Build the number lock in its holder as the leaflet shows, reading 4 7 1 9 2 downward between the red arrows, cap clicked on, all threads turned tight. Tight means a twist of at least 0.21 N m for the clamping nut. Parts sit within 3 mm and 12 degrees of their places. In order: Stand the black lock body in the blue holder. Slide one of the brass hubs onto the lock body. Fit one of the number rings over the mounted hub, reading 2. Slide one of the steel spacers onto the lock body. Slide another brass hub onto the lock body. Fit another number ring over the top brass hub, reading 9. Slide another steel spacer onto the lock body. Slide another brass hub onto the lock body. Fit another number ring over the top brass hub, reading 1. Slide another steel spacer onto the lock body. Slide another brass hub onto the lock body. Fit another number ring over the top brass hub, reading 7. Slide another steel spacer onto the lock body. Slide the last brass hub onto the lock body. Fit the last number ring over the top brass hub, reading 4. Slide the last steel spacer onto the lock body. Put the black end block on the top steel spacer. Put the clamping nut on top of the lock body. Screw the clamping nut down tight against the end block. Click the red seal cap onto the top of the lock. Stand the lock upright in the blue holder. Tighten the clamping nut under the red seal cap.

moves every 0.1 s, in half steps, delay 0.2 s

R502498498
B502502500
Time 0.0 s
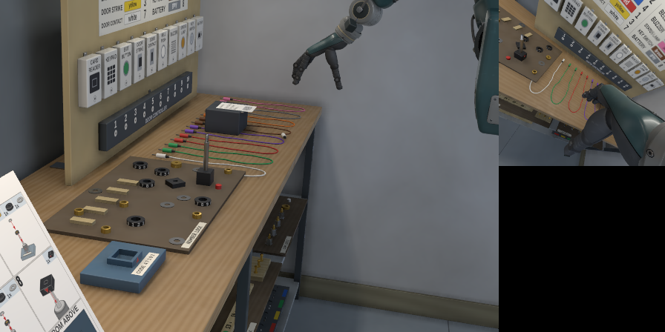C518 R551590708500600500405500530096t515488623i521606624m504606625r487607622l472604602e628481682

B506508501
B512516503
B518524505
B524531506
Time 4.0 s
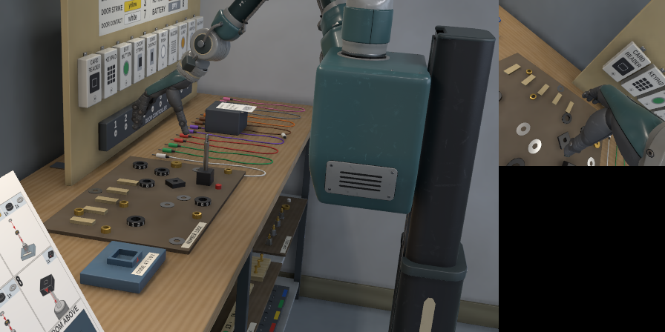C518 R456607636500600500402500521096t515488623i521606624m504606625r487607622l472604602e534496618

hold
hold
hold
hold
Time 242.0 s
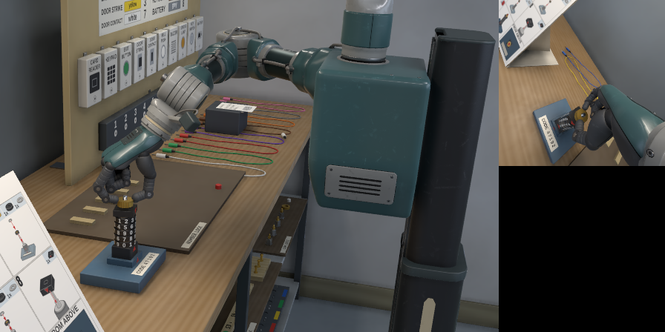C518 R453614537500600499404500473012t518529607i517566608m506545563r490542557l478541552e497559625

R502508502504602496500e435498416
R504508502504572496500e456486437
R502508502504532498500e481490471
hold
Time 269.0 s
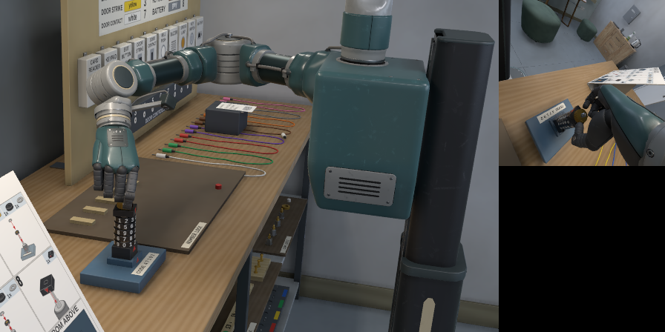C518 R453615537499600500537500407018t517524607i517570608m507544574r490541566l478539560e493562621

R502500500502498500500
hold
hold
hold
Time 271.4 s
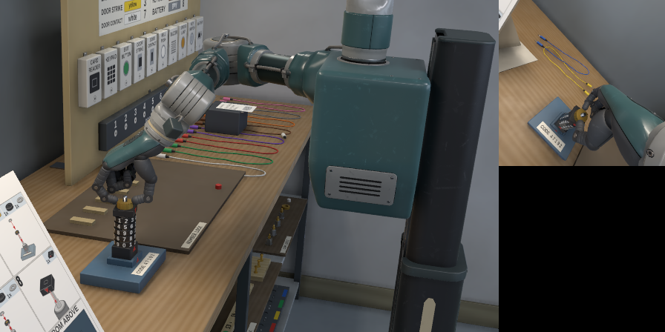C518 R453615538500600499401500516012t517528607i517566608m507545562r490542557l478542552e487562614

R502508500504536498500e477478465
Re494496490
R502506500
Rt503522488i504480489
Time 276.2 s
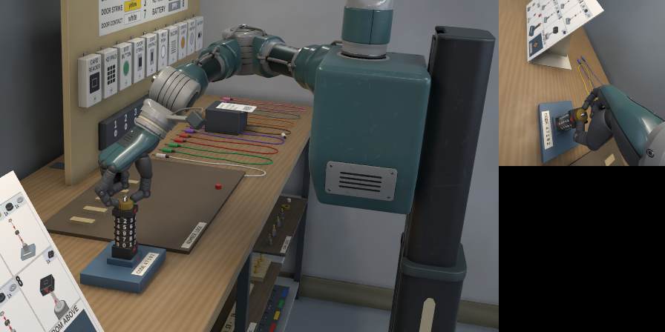C518 R453615537500600500415500447011t515529607i517566608m507544564r490541557l478541552e501557628

R500508500502604496500r499501499e430518424
R500508500502604496500e433512416
R502508500504592498500e442494422
R502508500504556498500e466486449
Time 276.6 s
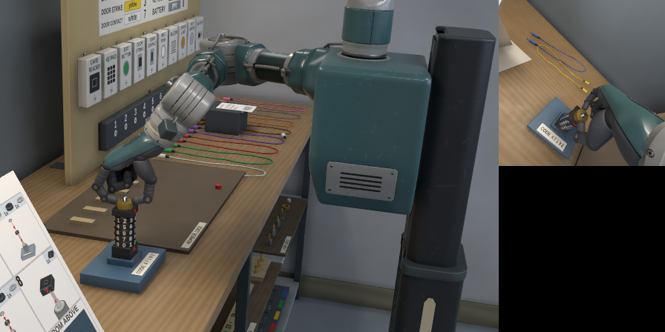C518 R453615537501600499401501516012t515528607i518566608m507545563r490542556l478542551e489561616

Re487492478
hold
Rt507525486i504478487
Rt505517492i503485492
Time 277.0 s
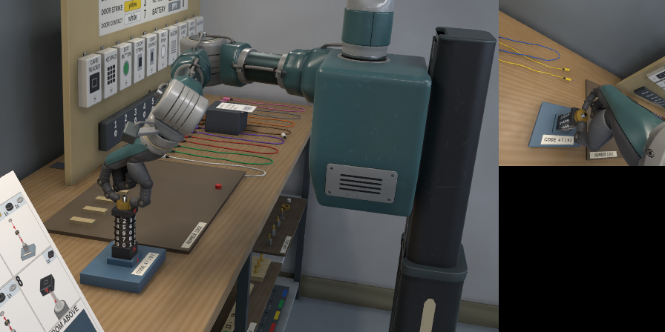C518 R453615537500600499417500555012t514528607i518566607m507545563r490543556l478542551e481560606

R500508500502498498500t501504499i500496499e500494500
R500508500502488498500t499499500i499500500e504480508
R502506498502472498500t499498500i499502500e513474522
R502504498502452498500t499497500i499503500
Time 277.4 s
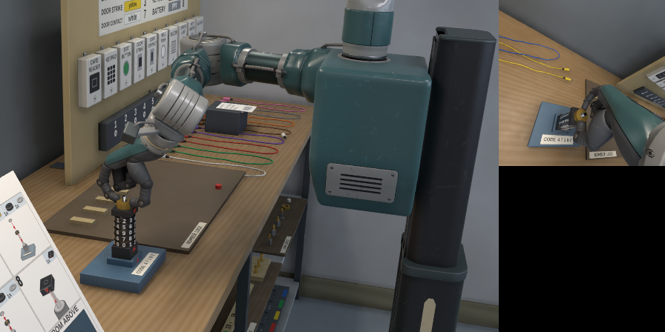C518 R453615538500600499416500555012t515528606i519565607m507545563r490543556l478542551e481559606

R502502498500428500500t499497500i499503500
R502496498500408502500
R504496498500398502500t499498500i500501500
R502496498500398502500t501499500m500499504r500498502l500499501e568492566
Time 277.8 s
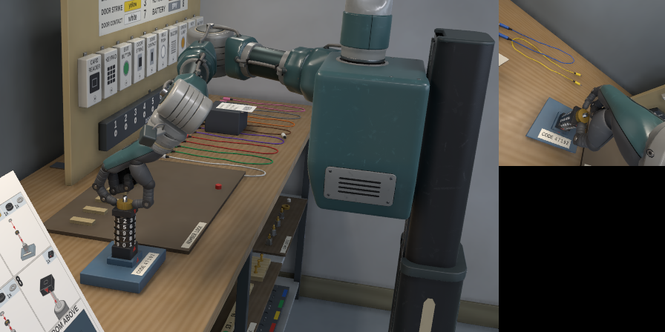C518 R453616537501600500403501525017t514525606i517568607m507545563r490543556l478542551e486555613

R500496496498402502500t502500500m500498507r500498506l500500503
R498496496498406504500m500499507l500499504e547482539
R498496498498414504500t502501500m500500506
R496494498498422504500m500500504r500500502l501498504
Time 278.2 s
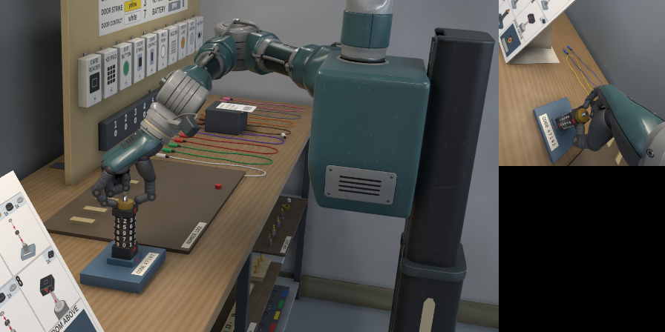C518 R453616537501600501415501448018t515523606i517569607m507543568r490540560l478541553e501553628

R498496498498426502500t501500500m500500503r500500502
R498496498500426502500l501499503e496524500
R500498496500426502500r500500502e486554492
R500502496500418502500r500500502
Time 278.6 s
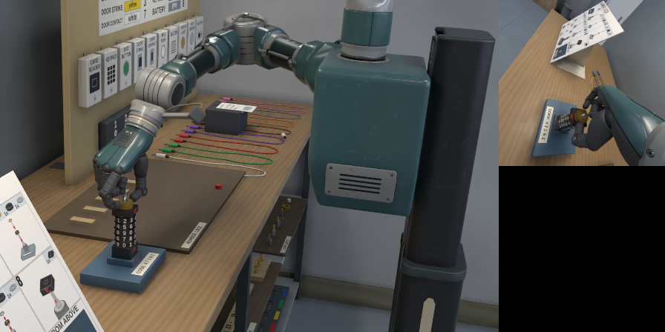C518 R453616537500600501450501413017t516524606i517569607m507543573r490540563l478539557e502551629

R502502498500408502500l500500501
R502498496502400502500r500500501
R504500496502398502500e444520442
R502500496500422502500
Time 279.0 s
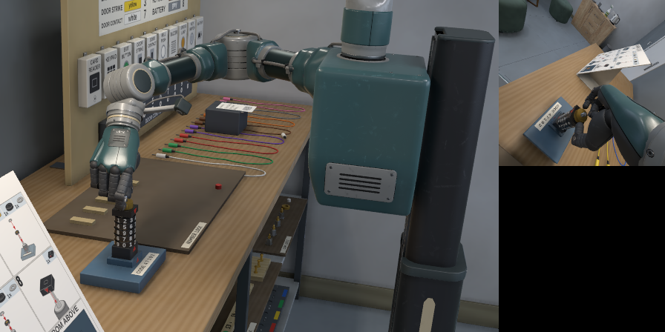C518 R453616537500600500507500400017t517524606i517569607m507544574r490540565l479539559e497560625

R502500498500462500500m500500501
R504500500502490500500
hold
hold
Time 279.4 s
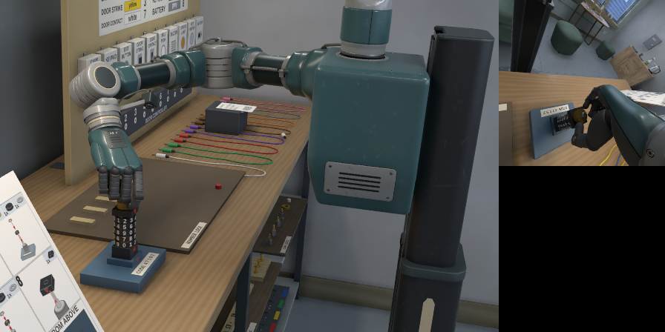C518 R453616537500600499557499418017t517524606i517569607m507543574r490540566l478539560e489563617

Rt501506500i500494500
R502496498t501509500i501492500
R504494498t501506498i501495498m500500498r500500499l501500499
Rt501513494i502488493m500500497r500500497l501500497
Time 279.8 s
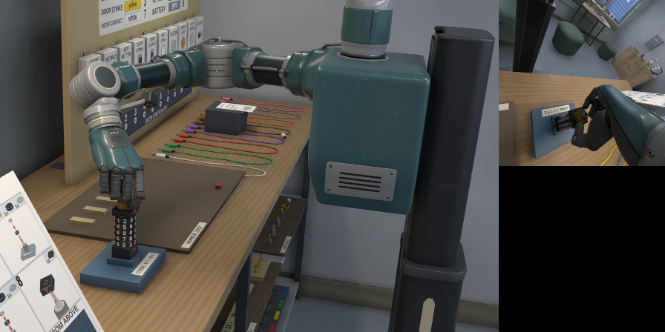C518 R454615537500600499557500418016t517525606i517568607m507543574r490540566l478539560e489563616

R502498498t502521488i504481487m500500497
Rt502523488i504480487m500500497r500500497l501500497
R502500498t503524487i505477486m500500497r500500497l501501497
R502504498m500500497
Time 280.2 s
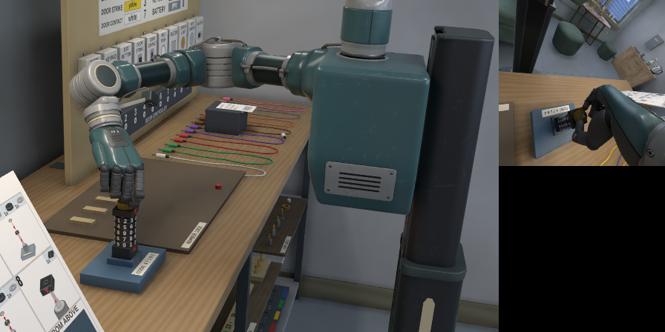C518 R454615537500600500557500418011t517528607i517566608m507544572r490540563l479539557e489563617

R502506498500508500500m500500497r500501497l500500498
R502506498500520500500m500500497l500500498
R502506498500528500500
R502506498500530498500m500500497r500501498l500501498e515494518
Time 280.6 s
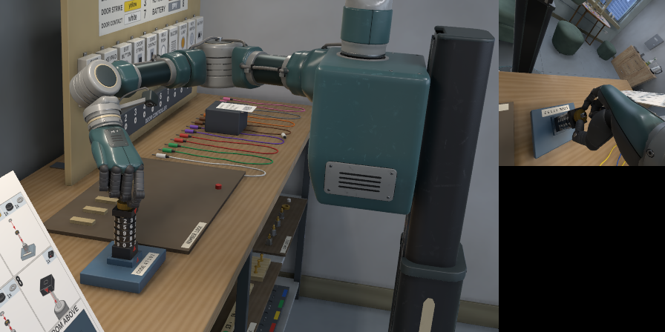C518 R454615537499600500555500417011t517529607i518566608m507544568r490540560l479540554e490563617

R502506498500530498500
R500506498500530500500
R500506498500530500500m500501498r500501498l500501499
R500506498500530500500
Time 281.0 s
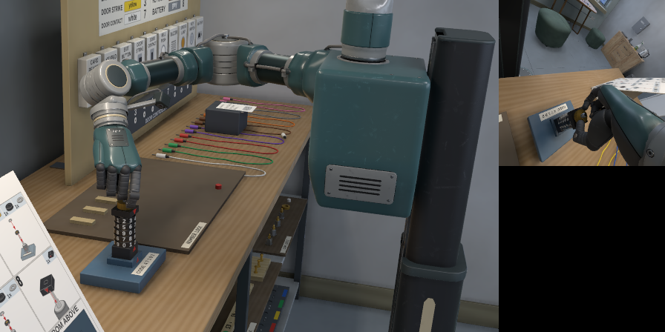C518 R454615537500600500536500407011t516529607i518566608m507544564r490542557l478540552e493562621

R500506498498530500500
R500504498498530500500
R500504498500530498500
R500504498500530498500
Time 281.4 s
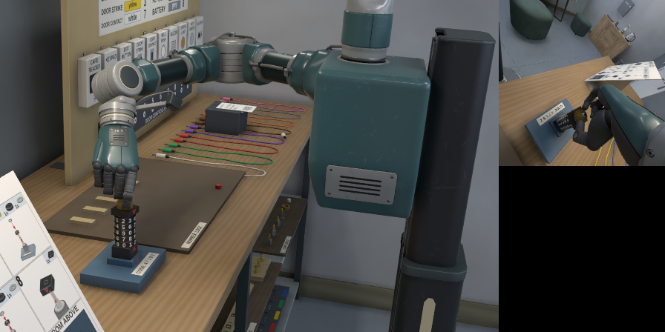C518 R454615537499600500518500402012t516528607i518566608m507545563r490542556l478541551e496561624

R500504498500524500500
hold
hold
R500504498500502500500
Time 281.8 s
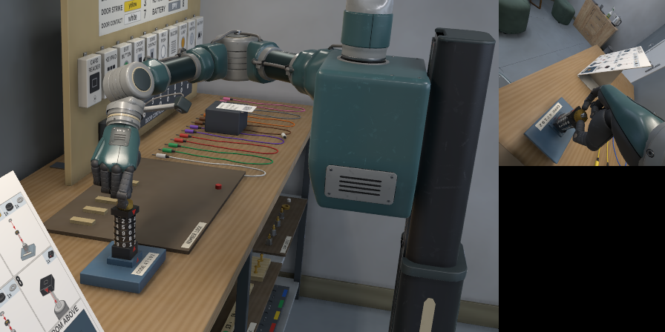C518 R454615537500600500499500400012t516528607i518566608m507545562r490542556l478541551e499560626

R500504498500510500500
R502504498500516500500
R502504498500522500500
R500504498498524498500e512486510
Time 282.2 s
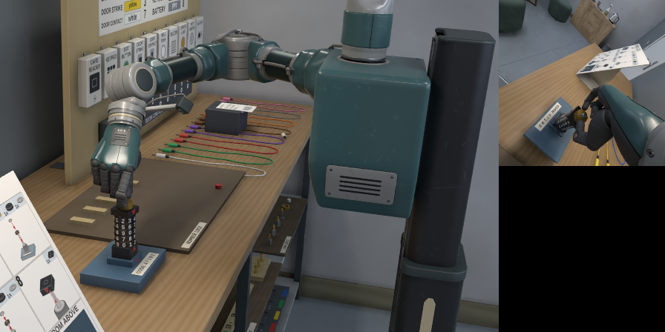C518 R454615537499600500496500400012t516528607i518566608m507545562r490542556l478541551e499560627

R500504498498528500500
R500504498500528500500
R502504496500518500500
Rt505524487
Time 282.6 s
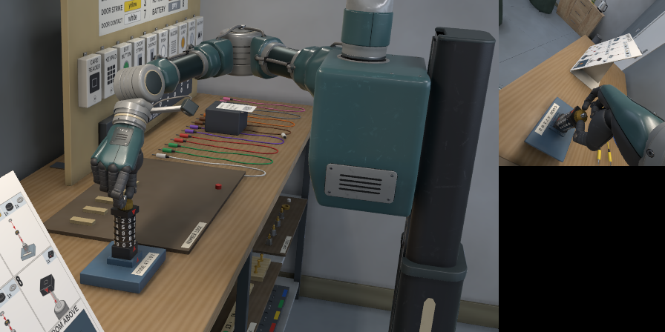C518 R453615537500600500480500402012t516529607i518566608m507545562r490542556l478541551e501557628

R500504498
R500504498500502500500
hold
hold
